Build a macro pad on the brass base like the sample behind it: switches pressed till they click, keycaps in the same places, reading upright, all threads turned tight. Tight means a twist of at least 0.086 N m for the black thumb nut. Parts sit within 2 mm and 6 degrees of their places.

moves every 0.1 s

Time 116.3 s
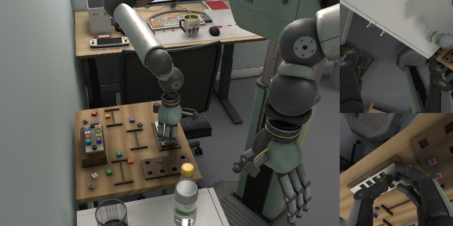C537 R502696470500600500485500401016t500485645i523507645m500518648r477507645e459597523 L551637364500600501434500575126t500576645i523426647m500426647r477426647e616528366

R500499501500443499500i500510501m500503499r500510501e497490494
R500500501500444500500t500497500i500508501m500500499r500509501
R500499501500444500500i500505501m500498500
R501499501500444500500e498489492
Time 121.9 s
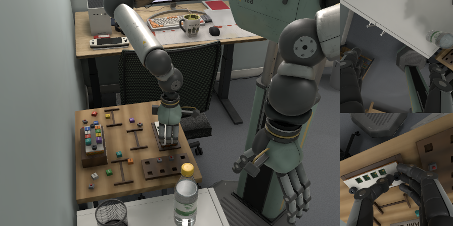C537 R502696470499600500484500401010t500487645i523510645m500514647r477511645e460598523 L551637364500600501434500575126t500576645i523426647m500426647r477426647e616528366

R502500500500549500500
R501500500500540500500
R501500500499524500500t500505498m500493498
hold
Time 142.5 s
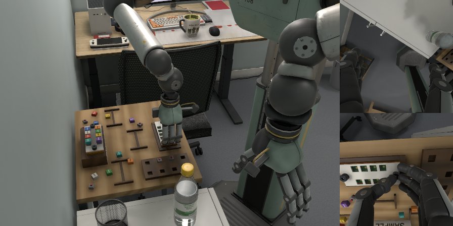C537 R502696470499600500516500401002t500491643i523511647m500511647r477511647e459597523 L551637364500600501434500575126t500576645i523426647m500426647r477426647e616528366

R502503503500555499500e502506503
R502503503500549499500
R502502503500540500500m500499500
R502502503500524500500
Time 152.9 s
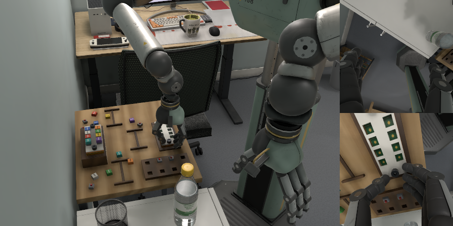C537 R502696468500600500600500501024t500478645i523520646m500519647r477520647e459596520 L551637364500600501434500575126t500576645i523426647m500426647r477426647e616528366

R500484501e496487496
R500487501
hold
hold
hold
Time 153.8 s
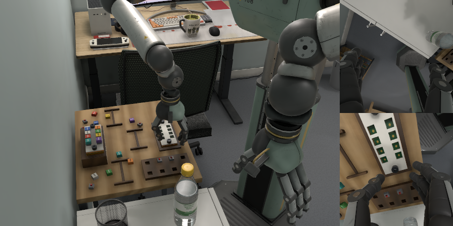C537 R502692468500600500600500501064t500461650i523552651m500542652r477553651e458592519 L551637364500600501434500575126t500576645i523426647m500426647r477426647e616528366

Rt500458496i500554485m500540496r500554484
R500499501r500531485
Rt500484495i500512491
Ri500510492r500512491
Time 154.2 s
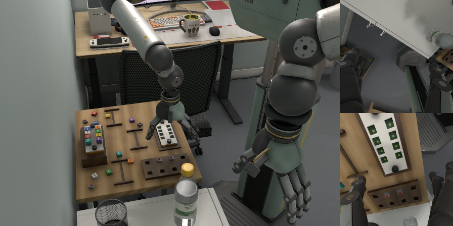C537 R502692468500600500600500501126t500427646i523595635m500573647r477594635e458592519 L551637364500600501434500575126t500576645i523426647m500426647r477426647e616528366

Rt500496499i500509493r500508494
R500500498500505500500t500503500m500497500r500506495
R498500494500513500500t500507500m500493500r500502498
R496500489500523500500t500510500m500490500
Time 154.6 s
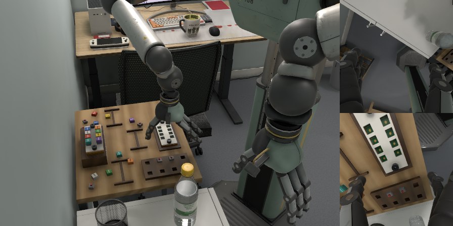C537 R501692466500600500599500488121t500430646i523603629m500568647r477602630e458593519 L551637364500600501434500575126t500576645i523426647m500426647r477426647e616528366

R493500483499533500500t500510499m500490499e501495487
R492501480500540501500t500509499m500490499e501494483
R491501478500543501500t500508499m500490499e504500484
R492501479500543500500t500506500m500489500e506506487
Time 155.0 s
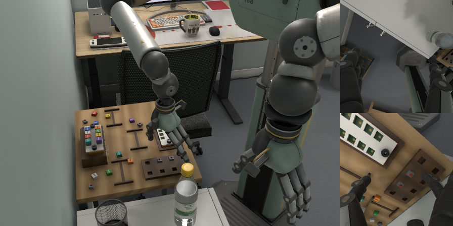C537 R498693457500600500575501434098t500440645i523603629m500556646r477602629e460592513 L551637364500600501434500575126t500576645i523426647m500426647r477426647e616528366

R492501480499543500500t500506500m500489500e504499486
R493501481499539500500t500507500m500489498e504498485
R494500485499531500500t500508500m500488494e504500489
R496500491500520500500t500509499m500488489
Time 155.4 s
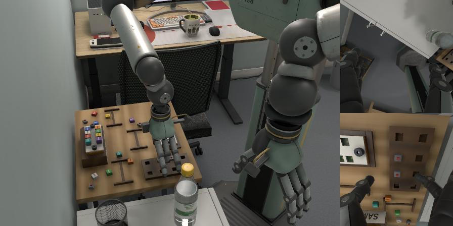C537 R495693449500600500532500405076t500447645i523603629m500541643r477602629e461592507 L551637364500600501434500575126t500576645i523426647m500426647r477426647e616528366

Rt500509499m500489486
Rt500509497m500490490
R501499502499500500500t500509493m500490494
Rt500509490m500490498
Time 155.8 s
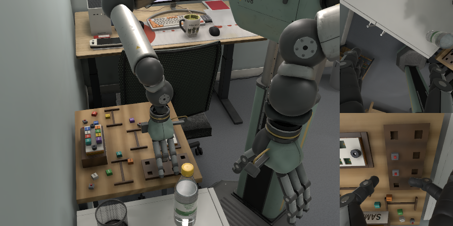C537 R495693448500600500528500404052t500458641i523603629m500528631r477602629e462593507 L551637364500600501434500575126t500576645i523426647m500426647r477426647e616528366

Rt500510487m500490499
Rt500510489m500495500
Rt500509493m500495500
Rt500508498
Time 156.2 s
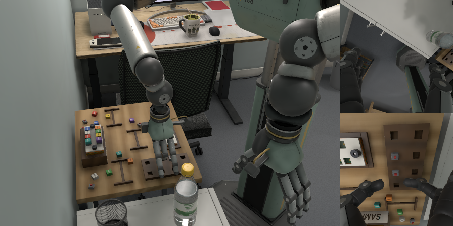C537 R495693448500600500528500404033t500470628i523603629m500520630r477602629e461593507 L551637364500600501434500575126t500576645i523426647m500426647r477426647e616528366

Rt500506500
Rt500506501
Rt500506500
Rt500505500
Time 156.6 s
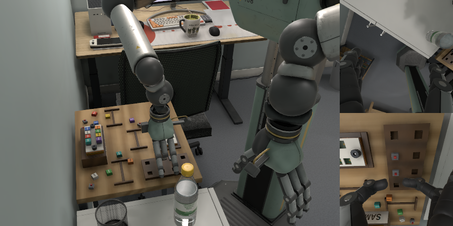C537 R495693448500600500528500404024t500476629i523603629m500518630r477602629e461593507 L551637364500600501434500575126t500576645i523426647m500426647r477426647e616528366

Rt500504500
Rt500501499m500497499
Rt500504498i500497502m500491497r500496504
Rt500502500i500499500m500500501r500501500
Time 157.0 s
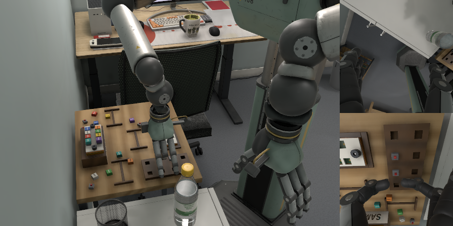C537 R495693448500600500528500404017t500480628i523601631m500514629r477601630e461593507 L551637364500600501434500575126t500576645i523426647m500426647r477426647e616528366

Ri500501499m500503501
R498505501500501500500m500505502
R496514501500503501500
R497519501500503501500
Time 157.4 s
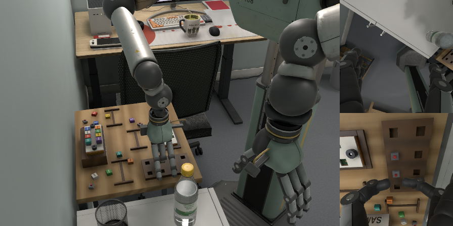C537 R494698448499600500525500403020t500480629i523603629m500518631r477601630e462594507 L551637364500600501434500575126t500576645i523426647m500426647r477426647e616528366

R499519501500502500500
R500515501
R500510501
hold
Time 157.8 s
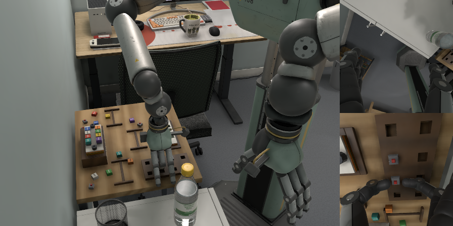C537 R493703448500600500524500403020t500480629i523603629m500518630r477601630e464598507 L551637364500600501434500575126t500576645i523426647m500426647r477426647e616528366

R500501502
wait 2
Rt500503500m500498500
R500501503t500506500m500496500
hold
Rm500496501
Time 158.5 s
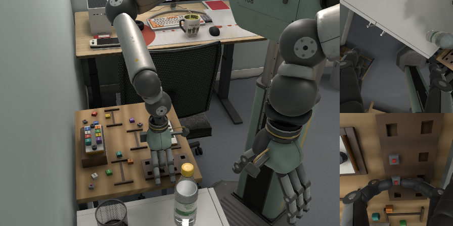C537 R493703448500600500524500403013t500484628i523603629m500515630r477601630e464598507 L551637364500600501434500575126t500576645i523426647m500426647r477426647e616528366

Rm500496501
Rt500498500m500500501
Rt500500499i500497503m500498498r500499500
Rt500501499i500494505m500497498r500496503
Rt500502499i500494505m500496498r500494505
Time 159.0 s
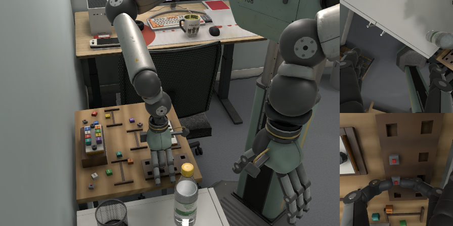C537 R493703448500600500524500403011t500485628i523601631m500513629r477598633e464598507 L551637364500600501434500575126t500576645i523426647m500426647r477426647e616528366

Ri500494505m500496499r500496503
Ri500494505r500498502
Ri500494505r500499501
R501499502
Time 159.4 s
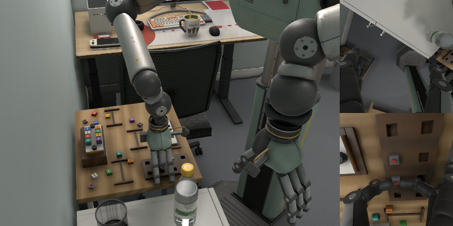C537 R493703448500600500524500403010t500485628i523594637m500513629r477592638e464598507 L551637364500600501434500575126t500576645i523426647m500426647r477426647e616528366

R501491502
R501482503500498500500
R503478508500489500500t500503499r500499501
R506477515500478500500
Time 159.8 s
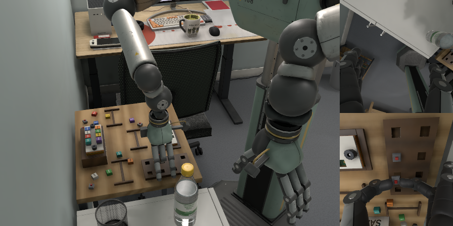C537 R494697450500600500531500405010t500485628i523591639m500513630r477592638e462595508 L551637364500600501434500575126t500576645i523426647m500426647r477426647e616528366

R509480524500465500500e490482510
R511484530500455500500m500496498e490481512
R512490532501451500500
R512496531501450500500
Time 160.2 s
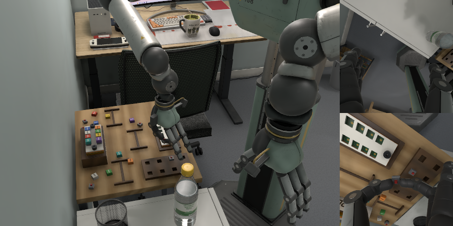C537 R498690461499600500581500441010t500485628i523591639m500513630r477591639e458588514 L551637364500600501434500575126t500576645i523426647m500426647r477426647e616528366

R513504532501449499500
R513509533500451499500
R511511528500459500500e498501511
R509510522500468500500e499500506
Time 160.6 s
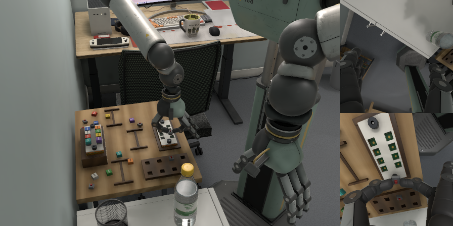C537 R503694474500600500600500507010t500485628i523591639m500513630r477591639e456587520 L551637364500600501434500575126t500576645i523426647m500426647r477426647e616528366

R505506512500482500500
R502502505500493500500
hold
hold
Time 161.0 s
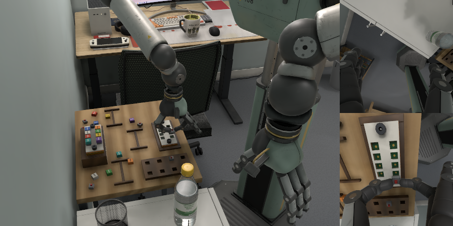C537 R505695477500600500597500524010t500485628i523591639m500513630r477591639e456587521 L551637364500600501434500575126t500576645i523426647m500426647r477426647e616528366

R500505499501501500500
R499510498501502500500
R500511499
R500509500
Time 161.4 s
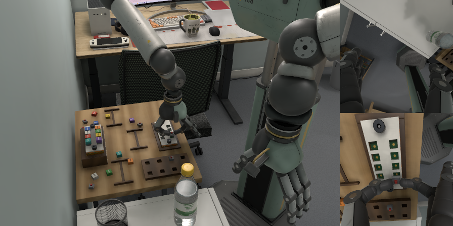C537 R504699476500600501598500522010t500485628i523591639m500513630r477591639e457589520 L551637364500600501434500575126t500576645i523426647m500426647r477426647e616528366

R500506501
R501504501
hold
hold
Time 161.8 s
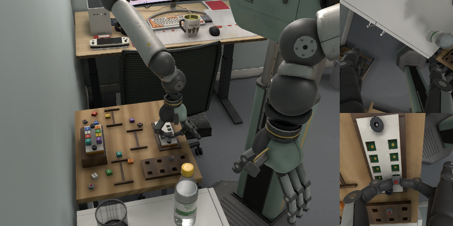C537 R505701476500600501598500522010t500485628i523591639m500513630r477591639e457591520 L551637364500600501434500575126t500576645i523426647m500426647r477426647e616528366

R500501501
hold
R500500501
R500498501
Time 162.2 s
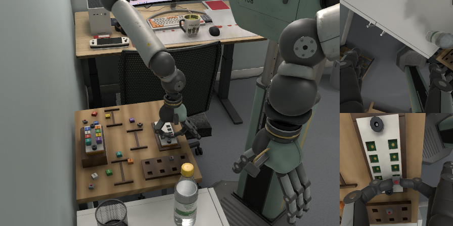C537 R504701476500600501598500522010t500485628i523591639m500513630r477591639e457591520 L551637364500600501434500575126t500576645i523426647m500426647r477426647e616528366

R500496501
R501497500
R501498499
R501500500
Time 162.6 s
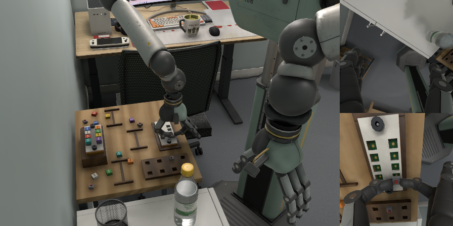C537 R505700476500600501598500522010t500485628i523591639m500513630r477591639e457590519 L551637364500600501434500575126t500576645i523426647m500426647r477426647e616528366

R500501500
R501502501
R501501501
R500501501
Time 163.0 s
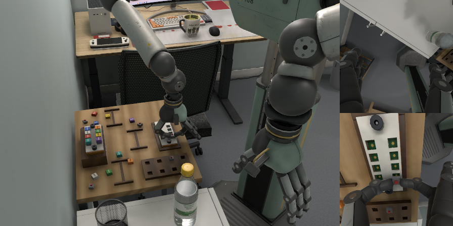C537 R505700476500600501598500522010t500485628i523591639m500513630r477591639e458591519 L551637364500600501434500575126t500576645i523426647m500426647r477426647e616528366

R500502501
hold
hold
R500498501
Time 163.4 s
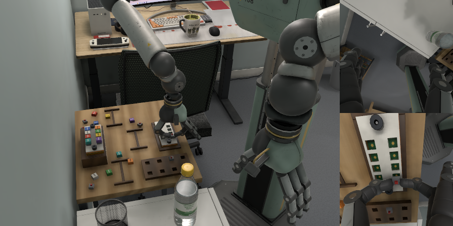C537 R505700476500600501598500522010t500485628i523591639m500513629r477591639e458591519 L551637364500600501434500575126t500576645i523426647m500426647r477426647e616528366

R500496501
R501497500
hold
R501500500
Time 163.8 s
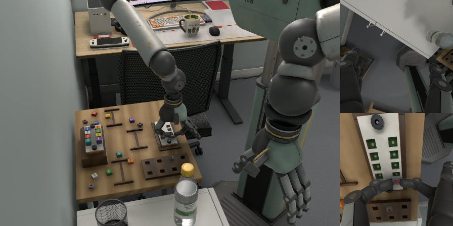C537 R505700476500600501598500522010t500485628i523591639m500513630r477591639e457590519 L551637364500600501434500575126t500576645i523426647m500426647r477426647e616528366

R500501500
R500502501
R501502501
hold
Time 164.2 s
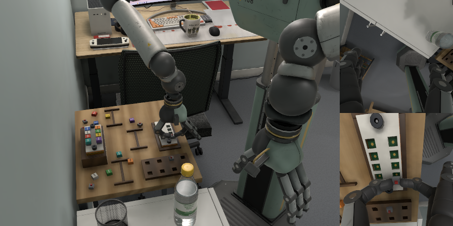C537 R505700475500600501598500522010t500485628i523591639m500513630r477591639e458591519 L551637364500600501434500575126t500576645i523426647m500426647r477426647e616528366

R500502501
hold
hold
R500492502
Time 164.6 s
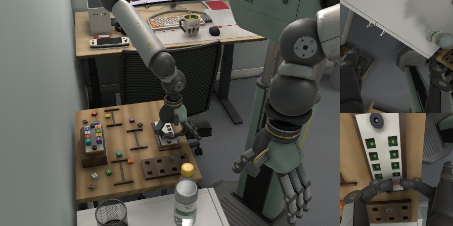C537 R505700475500600501598500522010t500485628i523591639m500513630r477591639e458591519 L551637364500600501434500575126t500576645i523426647m500426647r477426647e616528366

R500483503
R498478511
R494479522
R491483533500499500500e492484534
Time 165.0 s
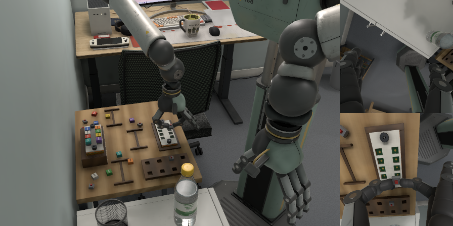C537 R503692482500600500597500522010t500485628i523591639m500513630r477591639e455586524 L551637364500600501434500575126t500576645i523426647m500426647r477426647e616528366

R488488540e493484544
R487495543e497489551
R487502544499499500500e503492554
R488511542
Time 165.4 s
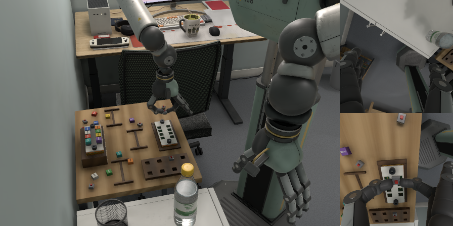C537 R497691500500600500597500524010t500485628i523591639m500513630r477591639e454581546 L551637364500600501434500575126t500576645i523426647m500426647r477426647e616528366

R488518538
R491519530
R494515521
R497509511e505504513
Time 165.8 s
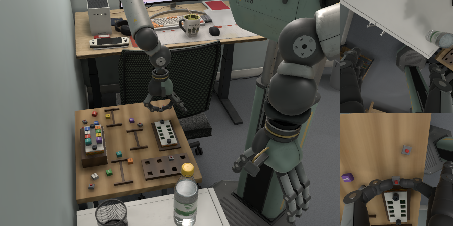C537 R493698511500600500597500524010t500485628i523591639m500513630r477591639e458581562 L551637364500600501434500575126t500576645i523426647m500426647r477426647e616528366

Re503504505
R501499501
hold
R501501500
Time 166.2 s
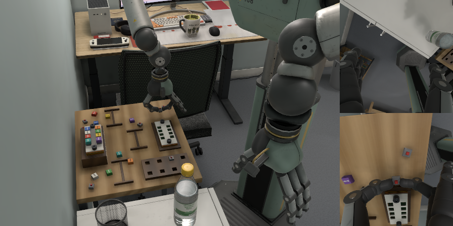C537 R493698511500600500597500524010t500485628i523591639m500513630r477591639e459582564 L551637364500600501434500575126t500576645i523426647m500426647r477426647e616528366

R501508500500499500500
R501515500
R500514500
R500508500
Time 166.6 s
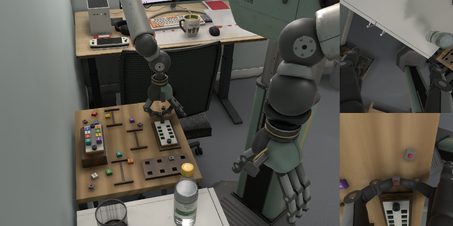C537 R493704511500600500597500525010t500485628i523591639m500513630r477591639e459585562 L551637364500600501434500575126t500576645i523426647m500426647r477426647e616528366

R501503500
hold
hold
hold
Rt500501499m500498499
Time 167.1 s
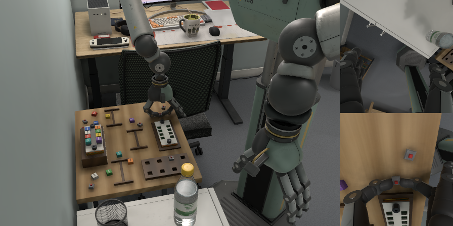C537 R493704511500600500597500525010t500485628i523591639m500513630r477591639e459585561 L551637364500600501434500575126t500576645i523426647m500426647r477426647e616528366

Rt500501500m500499500
Rt500499500m500501500
hold
Rt500498500m500502500
Rt500498500
